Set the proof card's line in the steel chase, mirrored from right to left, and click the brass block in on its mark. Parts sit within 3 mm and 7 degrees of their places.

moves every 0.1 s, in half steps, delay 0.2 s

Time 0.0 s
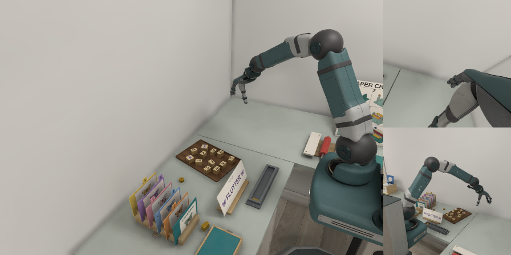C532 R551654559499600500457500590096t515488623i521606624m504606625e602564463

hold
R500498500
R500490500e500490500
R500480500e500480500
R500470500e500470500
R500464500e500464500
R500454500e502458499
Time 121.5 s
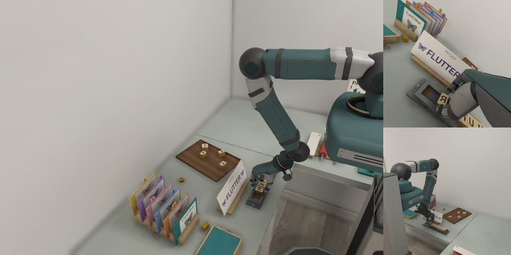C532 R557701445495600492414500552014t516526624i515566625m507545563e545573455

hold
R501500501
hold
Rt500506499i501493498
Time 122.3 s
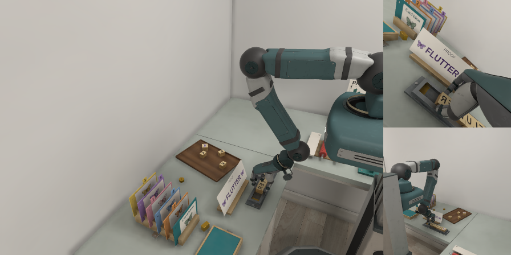C532 R557701446496600493414500552016t516525624i515567626m507545563e546573456

R500490500t500494500i500508500m500499505
R500478500t500497500i500506500m500498507
R503450503503498500500i500503500m500499507
R505420509508494503500m499500506
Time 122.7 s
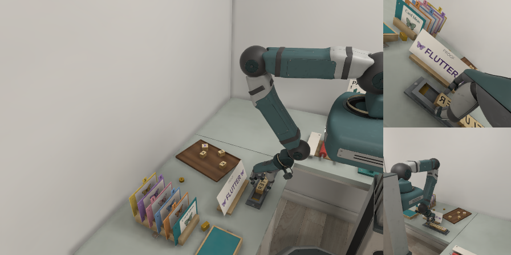C532 R558700446496600493414500552024t516520624i515573625m507544566e546572456

R496406531525486510500
R477410555540480515500
R451434580547480517500m500500501
R430460593547482514500
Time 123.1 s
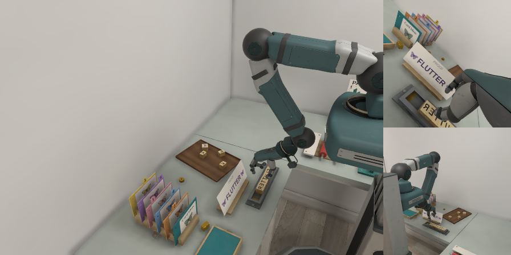C532 R556681452490599509411487543025t516519624i515575625m506543573e549556460

R417478599541486506500
R415486603533490497500
R415492606523492490500
R417496608518492484500
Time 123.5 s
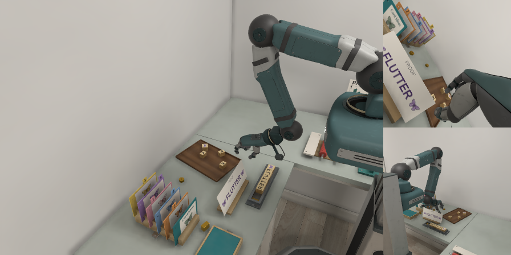C532 R541675471483593533408473528025t516519624i515575625m506543573e553551464

R418502609512494481500
R418508609507494478500
R419516611503494473500
R422524608498494474500
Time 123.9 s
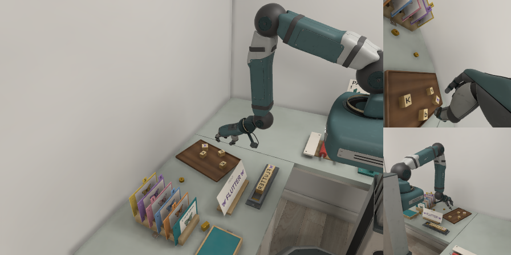C532 R522675497494590544403483520025t516519624i515575625m506543573e559543468

R430536598500496479500
R441548583501496486500
R462554556502496493500
R479552530503498497500
